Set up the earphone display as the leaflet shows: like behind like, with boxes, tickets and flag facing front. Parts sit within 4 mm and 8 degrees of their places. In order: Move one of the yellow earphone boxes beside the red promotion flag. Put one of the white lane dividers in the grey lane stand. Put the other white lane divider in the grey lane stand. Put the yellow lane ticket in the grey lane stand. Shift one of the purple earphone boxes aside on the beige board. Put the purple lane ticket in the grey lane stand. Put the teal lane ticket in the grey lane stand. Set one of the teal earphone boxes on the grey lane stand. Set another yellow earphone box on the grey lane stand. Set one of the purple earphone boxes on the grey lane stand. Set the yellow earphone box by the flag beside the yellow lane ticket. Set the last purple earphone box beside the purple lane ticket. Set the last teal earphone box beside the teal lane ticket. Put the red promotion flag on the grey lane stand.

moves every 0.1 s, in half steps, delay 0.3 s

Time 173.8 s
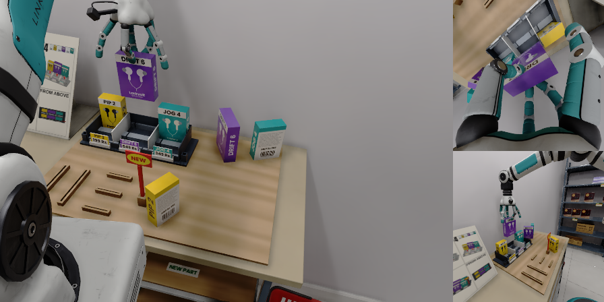C538 R445594459500600500519500598029t500476646i589471645m512519645r488519645l411471645e449503360

Rt500532478m497474487r503475487
hold
hold
Rm498474486r502474487
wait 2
R504504499495502504500r501474487
R507512502492504506500
R508532504m499474487
R503550500
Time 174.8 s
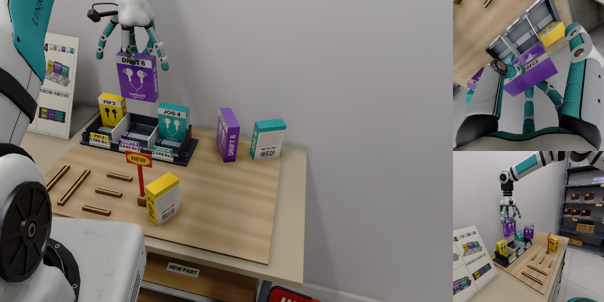C538 R445594459500600500519500598029t500476646i589471645m512519645r488519645l411471645e450504361

R499566496500500500500m500474487r500475488
R501574494
R503576498
R503572498
R502562499
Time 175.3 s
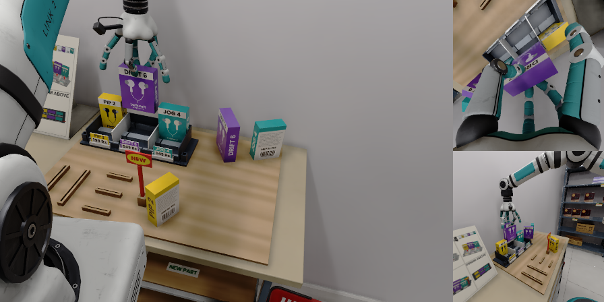C538 R446607460497600497521504598029t500476646i589471645m512518645r488519645l411471645e450512365

R500550497t500532477m501474487r499474488
R500532497
R502520496
R503508498
hold
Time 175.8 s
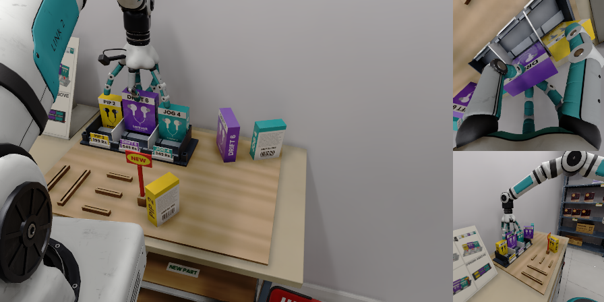C538 R446625460497600496521504598029t500476646i589471645m512518645r488518645l411471645e450520368

Rr497475488
hold
Rt500526484m498481491r501481491
Rt500509496m499494498r500494498
Rt500499500m501500500r500501500
Rm501500500
Rt500500499m501500500r499500500
Rm501500500r498500500
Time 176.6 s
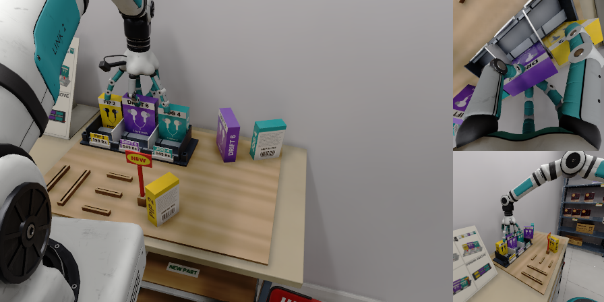C538 R446626460497600497521504598030t500475646i589471645m512519645r488519645l411471645e450521369

Rt500498499i503499499m503503500r496503500l497499499
Rm503503500r496503500
Rm503503500r496503500
Rm501501500r499501500
R500494497t500498500i504499498m502502500r498502500l496499498
R502474496t500495501i512496493m503504501r497504501l488496493
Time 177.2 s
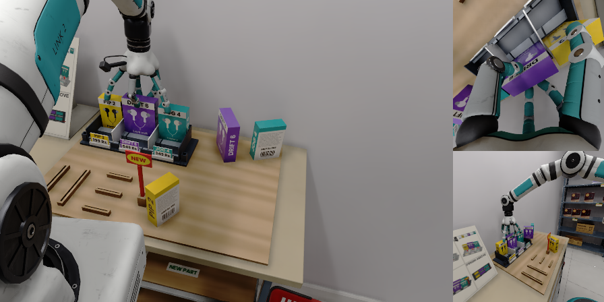C538 R446627460497600497521504598039t500471646i591470644m515522645r485522645l408470644e450521369

R504452492500498500500t500495501i515495490m504505501r496505501l487496492
R512438467501488502500i514496490l488496491
R522440437501476502500i510497492r498502501l492497493
R530448412503468500500i507498495l492498493
R535460396502462499500i505499496l494498495
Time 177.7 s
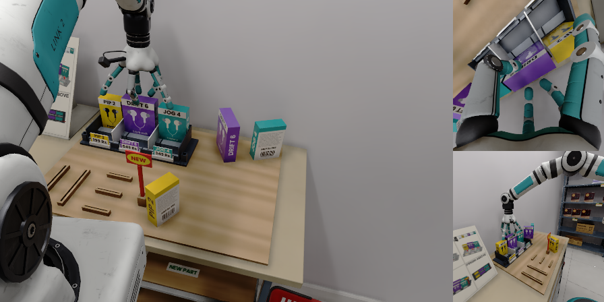C538 R446620458498600497519504598050t500466646i603466637m519526646r481527646l397466637e451513366

R539468385502456499500
R541476381500454500500i501500499
R543482380500454500500
R543488380500454500500
R541492378499454498500
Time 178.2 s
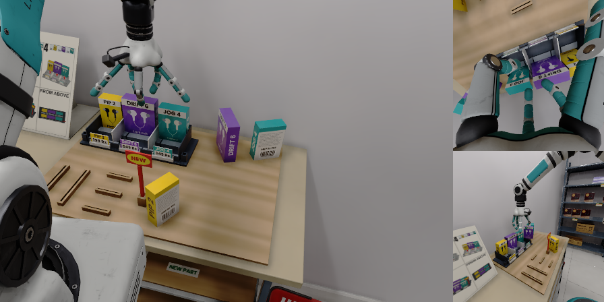C538 R455609433498600499485501599053t500465647i612464629m520528646r480528647l387463629e454487347

R541498378500454497500
R540506379502454499500
R540516382499456498500
R535528399499462498500
R528540422499470498500
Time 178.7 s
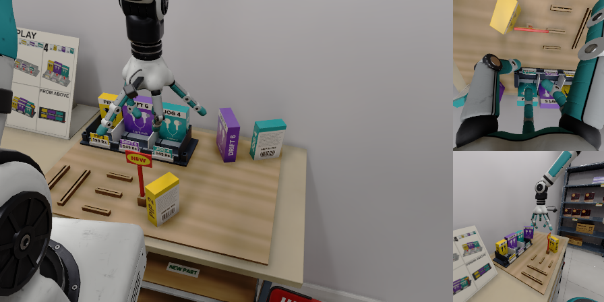C538 R466608397499600500441499581053t500465647i613464629m520528646r480528647l387463629e458472326

R515548455499484498500
R506550482500494500500
R502538496
R502520499
R502506499
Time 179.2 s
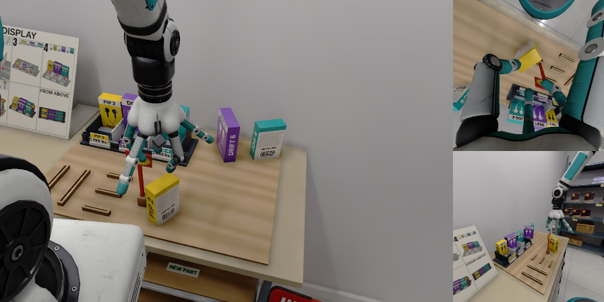C538 R472617380500600500425500566053t500465647i613464629m520528646r480528647l387463629e461471324

hold
hold
hold
R502516499
R500534497
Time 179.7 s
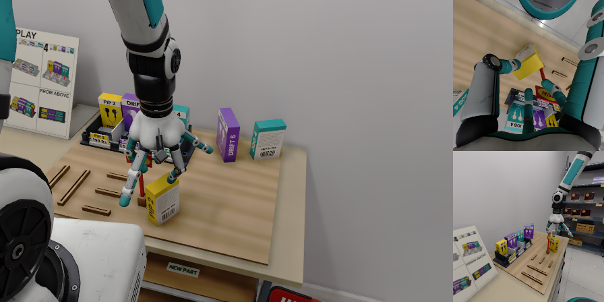C538 R472622380500600500425500566053t500465647i613464629m520528646r480528647l387463629e461473327

R500544497
R502540499t500502500m500499500r501498500
R502528499t500505500m498497500r503496500
R502514496
Rt500505500m497497500r503496500
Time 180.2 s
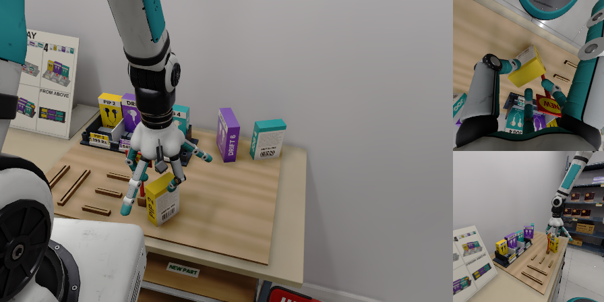C538 R472631380500600500425500566052t500466647i613464629m520527646r480527647l387463629e463477334

Rt500505500m497497500r503496500
Rt500505500m497497500r503496500
Rt500505500m498496500r503496500
Rt500503500m498496500r503495500
Rt500499500m498496501r500499500
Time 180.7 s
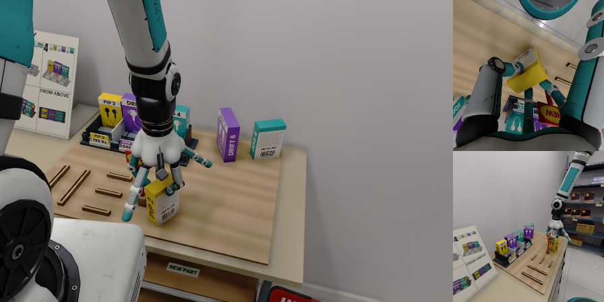C538 R472632380500600500425500566039t500473647i613464629m517523646r484522647l387463629e463478335

Rt500507497i499500501m497496498r504494497
Rt500521489i495501504m490487492r510485491l503501502
Rt500532479i494502505m485479484r516477483l506502505
Rt500533477i494502505m485477483r516475482l506502505
R500488497t500532478i494502505r514474482l506502505
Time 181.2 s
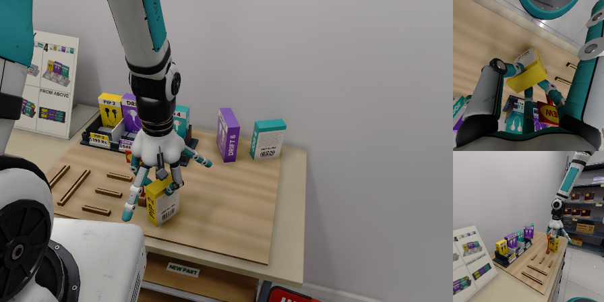C538 R472632380500600500425500566033t500475647i612464630m514520646r487520647l388464630e463478335

R500468497i494502505m489476485r512474483l506502505
R500438497i494502504m490476485r511474483l506502505
R502408499i494502504l506502504
R502388499i494502504m491476485r511473483l506502504
R500378497i493502504r510473483l505502503
